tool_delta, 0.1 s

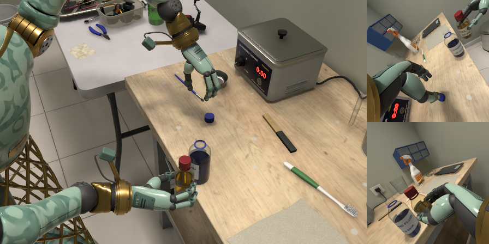R 0 599 451, 61 31 73, 76 1 -65, 32, tips 12 16 104, 18 60 105, 3 61 106. L 38 557 687, -1 100 -1, -79 0 61, 40, tips 13 -13 105, 20 -66 105, 6 -65 105. Camera 675, 0 69 72, 100 0 0

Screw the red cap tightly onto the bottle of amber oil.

R504533513500501500485t505533488i499482494m501488496 L486496513500499450501t500500500i500500500m500500500
